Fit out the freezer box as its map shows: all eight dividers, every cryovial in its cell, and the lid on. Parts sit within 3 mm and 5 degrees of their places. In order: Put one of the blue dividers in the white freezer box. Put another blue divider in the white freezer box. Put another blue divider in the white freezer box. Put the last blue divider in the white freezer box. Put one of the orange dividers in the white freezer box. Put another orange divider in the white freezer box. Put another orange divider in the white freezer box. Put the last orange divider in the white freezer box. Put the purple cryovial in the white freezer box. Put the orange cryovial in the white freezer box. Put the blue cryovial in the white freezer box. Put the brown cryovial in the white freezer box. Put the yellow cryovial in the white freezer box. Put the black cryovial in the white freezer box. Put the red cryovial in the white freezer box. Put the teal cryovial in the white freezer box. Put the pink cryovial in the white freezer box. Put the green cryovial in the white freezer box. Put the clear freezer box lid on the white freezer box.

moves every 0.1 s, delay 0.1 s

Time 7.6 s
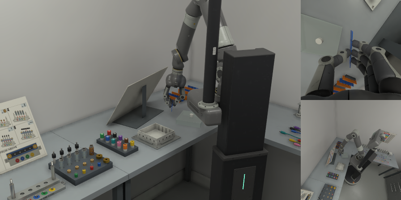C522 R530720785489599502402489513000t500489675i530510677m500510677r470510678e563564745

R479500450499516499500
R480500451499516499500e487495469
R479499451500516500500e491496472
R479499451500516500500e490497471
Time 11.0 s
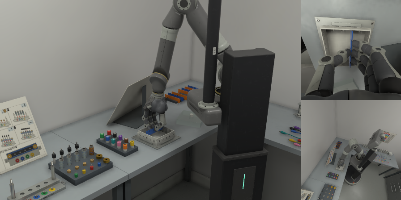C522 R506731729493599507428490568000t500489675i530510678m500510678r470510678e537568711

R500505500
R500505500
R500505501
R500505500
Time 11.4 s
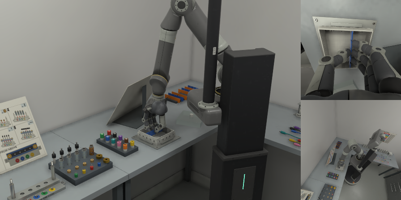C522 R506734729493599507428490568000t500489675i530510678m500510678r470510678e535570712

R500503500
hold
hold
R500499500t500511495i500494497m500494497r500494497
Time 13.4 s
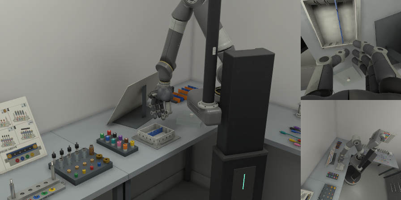C522 R516722749494599509441489580007t500484676i530514678m500514678r470515678e549561718

R524500546500513500500
R523500546501512500500
R522500546501512500500
R523500546501512500500
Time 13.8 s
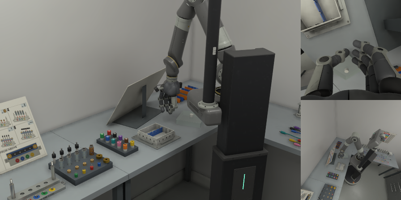C522 R527721770495599510458489590007t500484676i530514678m500514678r470515678e553562730

R523500546501512500500
R522500546500512500500
R522500546500512499500
R521500547501513499500
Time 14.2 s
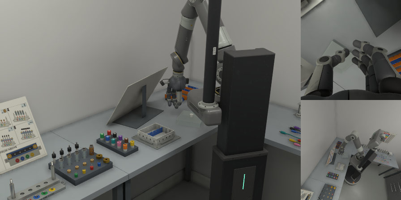C522 R537722790497599510476490596007t500484676i530514678m500514678r470515678e557564741

R521500546501513500500
R521500546501512500500
R521500547501512500500
R520500547501512500500
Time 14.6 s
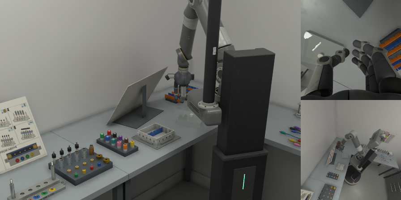C522 R547722811500599511495489599007t500484676i530514678m500514678r470515678e558568751

R519500547501512500500
R519499547501512500500
R518499547500512500500
R517500548500513500500
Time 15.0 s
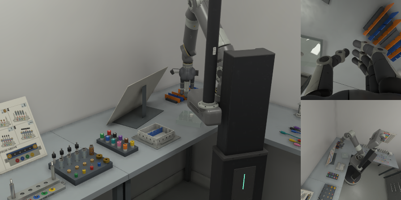C522 R555721832502599511514489598007t500484676i530514678m500514678r470515678e559575761

R516500549501513500500
R515500549501512500500
R515500549501512500500
R514500549501512500500
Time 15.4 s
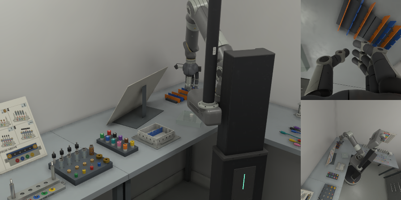C522 R563722854504599510533489594007t500484676i530514678m500514678r470515678e559585773

R513500549501512500500
R513500550501512500500
R512500550501512500500
R511500548502512500500
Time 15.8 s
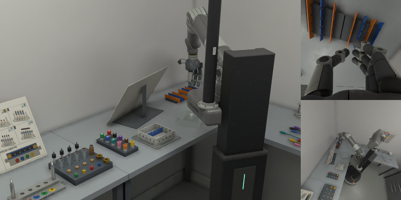C522 R569721877506599509550489586007t500484676i530514678m500514678r470515678e560600784

R511500545502511500500
R510505540501509500500
R508513535501508500500
R506518525501506500500
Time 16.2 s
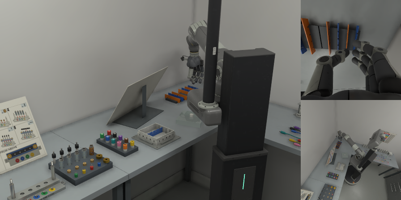C522 R574723895508599508563489577007t500484676i530514678m500514678r470515678e565620795

R502517513
R500512505
R500507501
hold
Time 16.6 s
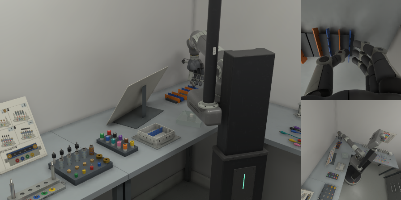C522 R575730900508599508566489574007t500484676i530514678m500514678r470515678e570634800

hold
R499500500
hold
hold
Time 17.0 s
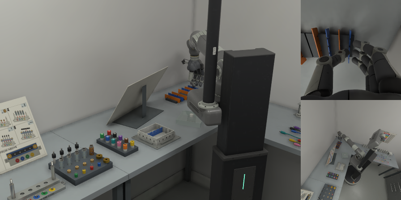C522 R575731900508599508566488574007t500484676i530514678m500514678r470515678e570634800

R500505499501501500500
R499511498
R499513499501500501500
R500512500
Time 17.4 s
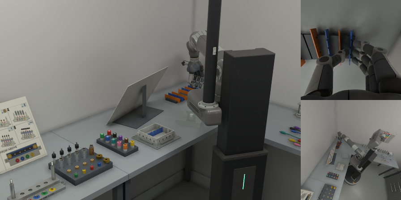C522 R574734900508599509567488573007t500484676i530514678m500514678r470515678e569634800

R501506500500500500500
hold
hold
Rt500503500i500497500m500497500r500496500
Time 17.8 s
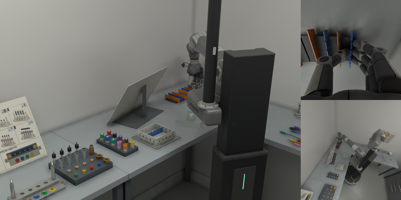C522 R574736900508599509567488574007t500484675i530514678m500514678r470515678e569636800

Rt500504500i500496500m500496500
Rr500496500
R500500500t500504500i500496500m500496500r500495500
Rt500499500i500496500m500496500
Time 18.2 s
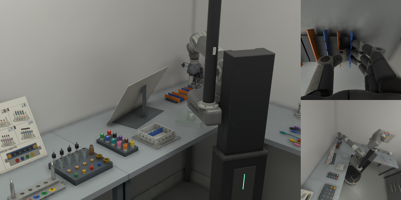C522 R574736900508599509567488574001t500487676i530511678m500511678r470511678e569636800

Rt500505498i500498499m500498499r500498499
Rt500511495i500496498m500496498r500496498
Rt500517492i500494497m500494497r500494497
Ri500493497m500493497
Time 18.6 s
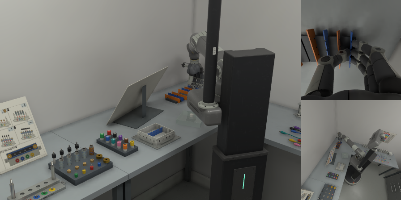C522 R574736900508599509567488574000t500488675i530510678m500509678r470509678e569636800

Rt500516493i500492497m500492497r500492497
Rt500515493
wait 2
R500491500
R500481499
R499470496500499500500
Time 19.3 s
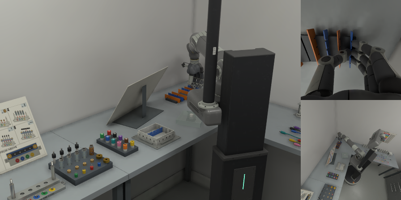C522 R574735900508599509567488574000t500489675i530509678m500509678r470509678e569635800

R498467490500498500500
R496475480500495500500
R494487469499493500500
R492494462499491500500
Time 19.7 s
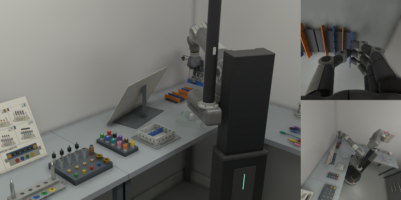C522 R573723895507599510563488576000t500489675i530509678m500509678r470509678e566619795

R489497455499489500500e484458475
R489499449499488499500e486459473
R489500448499488499500
R488501448499488500500
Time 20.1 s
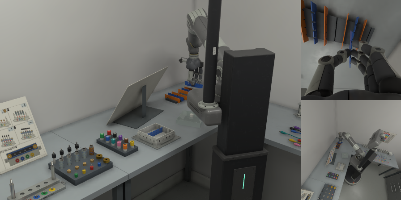C522 R569721876505599511550488586000t500489675i530509678m500509678r470509678e560600784

R488501449499488500500
R486500449499488500500
R484500449499488500500
R483500450499487500500
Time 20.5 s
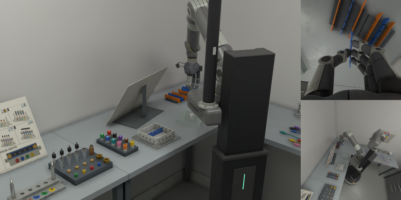C522 R563721853503599512533487594000t500489675i530509678m500509678r470509678e559585773

R482500451498487499500
R481500452498488499500
R478500452499488500500
R477500453499488500500
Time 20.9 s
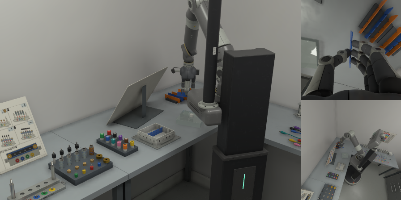C522 R555721831501599512514488598000t500489675i530509678m500509678r470509678e559575761

R476500454499488500500
R475500455499488500500
R474500455499487500500
R474500455499487500500
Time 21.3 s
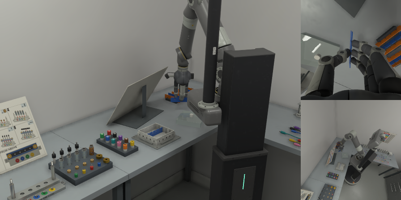C522 R544721810499599512495488599000t500489675i530509678m500509678r470509678e557569751

R475500454499488500500
R476500454499488500500
R477500453499488500500
R479500453500488500500
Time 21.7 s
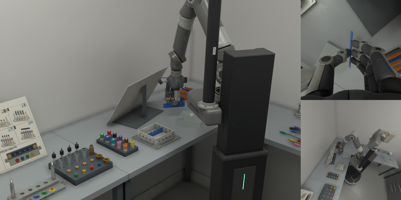C522 R532721789497599511475489596000t500489675i530509678m500509678r470509678e555565741

R480500452500487500500
R481500451499487500500
R483500451499488500500
R485500450499488500500
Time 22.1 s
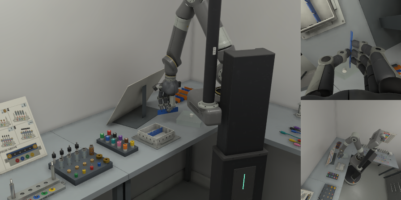C522 R523721768495599510457489590000t500489675i530509678m500509678r470509678e552562730

R486500450499487500500
R485500450499487500500
R486500450499488500500
R487501451500488500500
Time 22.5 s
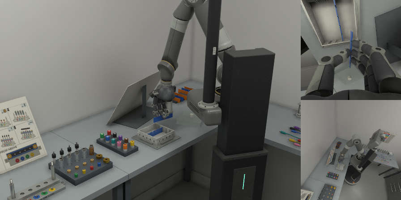C522 R516721745494599509440489580000t500489675i530509678m500509678r470509678e550561718

R489504457500490500500
R491508467499492500500
R494509482499495500500
R498508493
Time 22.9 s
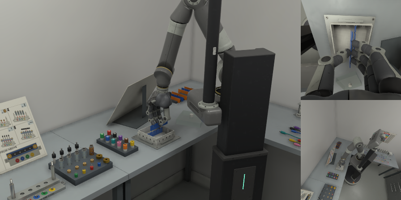C522 R511723726493599508428489569000t500489675i530509678m500509678r470509678e547562708

R500506498
R500503500
hold
hold
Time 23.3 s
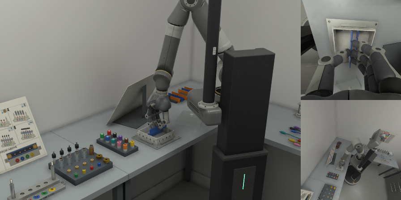C522 R510726724493599507427490568000t500489675i530509678m500509678r470509678e544563707

hold
R500502500
R500504500
R500505500
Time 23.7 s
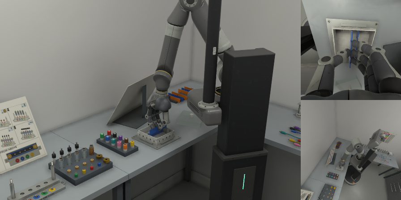C522 R510727724493599507428490568000t500489675i530509678m500509678r470509678e544564708

R500505500
R500505500
R500506500
R500506500
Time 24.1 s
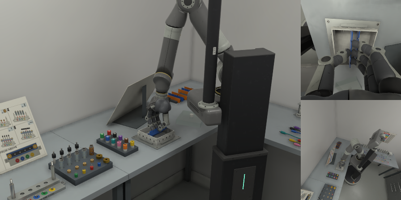C522 R510729724493599507428490568000t500489675i530509678m500509678r470509678e541565708

R500505500
R500505500
R501505500
R500505500
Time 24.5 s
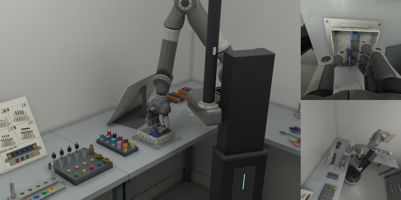C522 R510732724493599507428490568000t500489675i530509678m500509678r470509678e538567709

R500505500t500514494i500491496m500492496r500492496
R500505500
hold
hold
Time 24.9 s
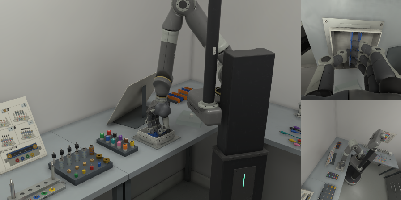C522 R510734724493599507427490568000t500489675i530509677m500509677r470509677e536569710

hold
Rt500511496i500494498m500494498r500494498
R500499500t500504498i500498499m500498499r500498499
R500498500t500499500i500501500m500501500r500501500
Rt500498500i500502500m500502500r500502500
Rt500497500i500503500m500503500r500503500
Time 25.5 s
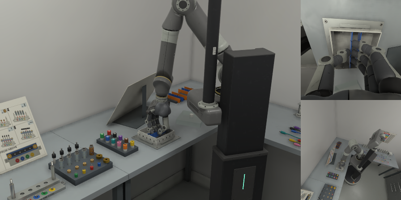C522 R510733724493599507428490568000t500488675i530510678m500510678r470510678e536568710

hold
R500499500
R500497500t500499500i500501500r500501500
R501490500t500499500i500501500m500501500r500501500
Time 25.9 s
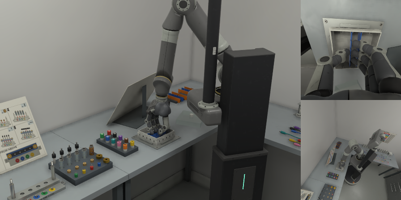C522 R510733724493599507428490568004t500485676i530513678m500513678r470513678e536568710

R501482502t500499500i500501500r500501500
R503475512500503500500t500499500i500501500m500501500r500501500
R507473525500506500500t500499500
R510483539500510500500r500501500
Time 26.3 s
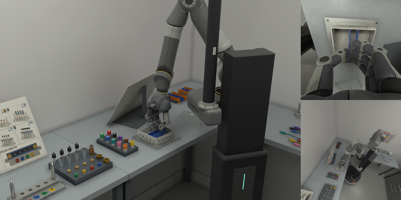C522 R511726727493599507429490569006t500484676i530514678m500514678r470514678e544563709

R512495548500513500500
R512500552500514500500
R514500552500514500500
R515500552501514500500
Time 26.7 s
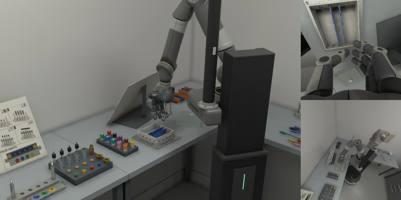C522 R515721746494599508443490581007t500484676i530514678m500514678r470514678e550561719

R516500552501513500500
R517500551501513500500
R520500550501514500500
R521500549501514500500
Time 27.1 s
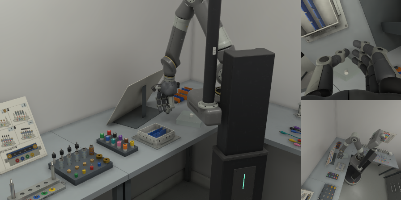C522 R523721770495599509461490591007t500484676i530514678m500514678r470514678e552563731

R523500548500514500500
R525500547500514500500
R526500547501514500500e502508518
R528500546501513499500e501509518
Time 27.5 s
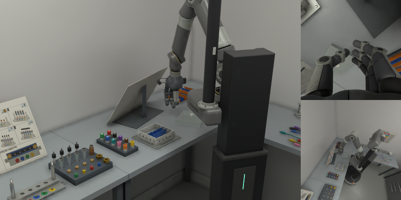C522 R533721791497599510482490598007t500484676i530514678m500514678r470514678e555565742

R528499544501513499500e504508521
R529500546501514500500e505509522
R528500547501514500500
R524500547501514500500
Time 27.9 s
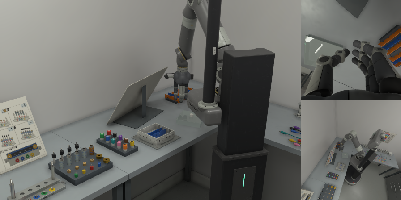C522 R546721812500599511503489599007t500484676i530514678m500514678r470514678e557570752

R521500548501514500500
R518500550501514500500
R516500552501514500500
R512500552500514500500
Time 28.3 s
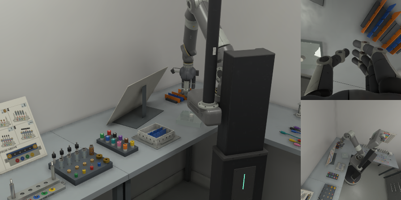C522 R556721834502599511525489596007t500484676i530514678m500514678r470514678e557577763

R509500552500514500500
R507500553501514500500
R505500554502513500500
R504500554501513500500
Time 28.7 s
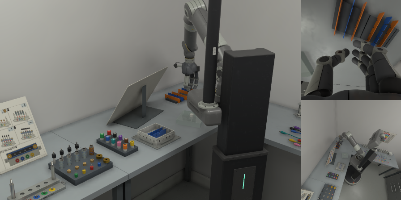C522 R561721857505599509545489588007t500484676i530514678m500514678r470514678e555590775

R503501553501513500500
R502508548501512500500
R502514540501510500500
R501518525502506500500
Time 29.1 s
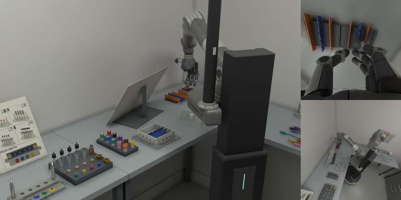C522 R562723880507599508562489578007t500484676i530514678m500514678r470514678e556608787

R500518511502502500500
R500511503
R500505501
R500502500
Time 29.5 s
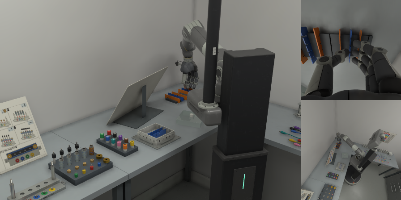C522 R563730887508599508567488574007t500484676i530514678m500514678r470514678e557619792

hold
hold
R500506500
R500512500500501500500
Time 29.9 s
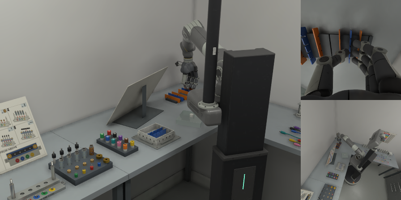C522 R563730887508599509566488574007t500484676i530514678m500514678r470514678e557619792

R500514500
R500511500
R500506499
hold
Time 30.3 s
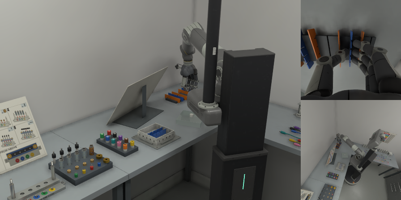C522 R563736887508599509567488573007t500484676i530514678m500514678r470514678e557622793

hold
Rt500503500i500496500m500497500r500496500
Rt500504500m500496500
Rt500504500i500495500m500496500r500496500
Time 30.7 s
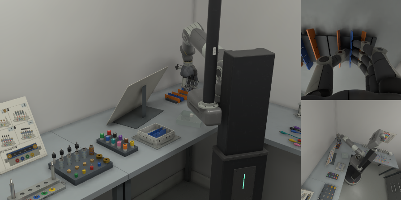C522 R563736887508599509567488573006t500484676i530514678m500514678r470514678e557622793

Rt500504500i500495500m500496500r500495500
Rt500499500i500499500m500501500r500501500
Rt500506498i500498499m500498499r500498499
Rt500512494i500495497m500495497r500495497
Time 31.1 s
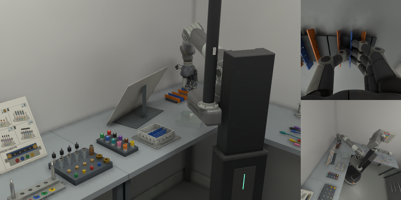C522 R563736887508599509567488573000t500487676i530510679m500510678r470510678e557622793

Rt500517492i500492496m500492497r500492497
R500500500t500515493m500492497r500492497
Ri500491497m500492497r500492497
hold
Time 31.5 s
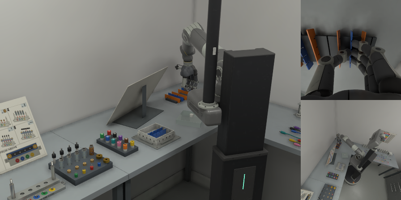C522 R563736887508599509567488573000t500489675i530509678m500510677r470510677e557622793

hold
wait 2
R500491500
R500480499
R500469495500498500500
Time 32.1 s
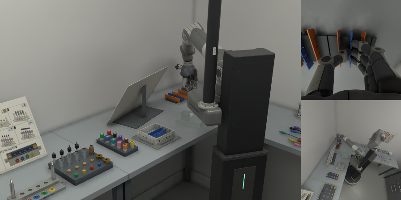C522 R563735887508599509567488573000t500489675i530509678m500509677r470510677e557622793

R499466489500497500500
R498475474500493500500
R497488458499489500500
R496495448499487500500
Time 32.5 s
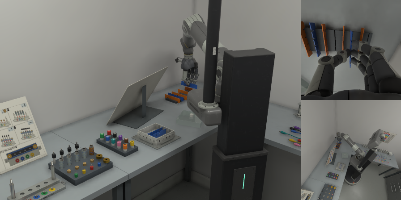C522 R563722882507599510562488577000t500489675i530509678m500509677r470510677e556608787

R496498447499486500500
R495500446499486500500
R496500447499486499500
R493500446499486499500
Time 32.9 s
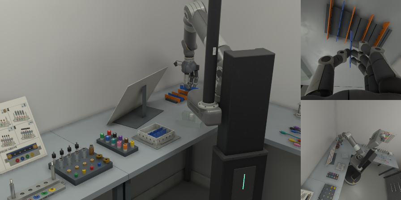C522 R560721858505599511545488589000t500489675i530509678m500509677r470510677e556589774

R491500447499486500500
R488500448499486500500
R486500448498486500500
R483500449498486500500
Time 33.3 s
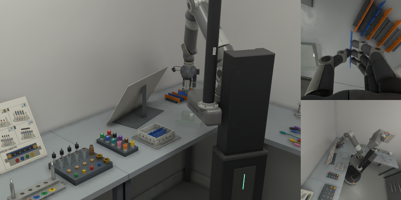C522 R556721834502599512524488596000t500489675i530509678m500509677r470510677e558576763

R481500450499486500500
R479500451499486500500
R477500452499486500500
R476500453499486500500
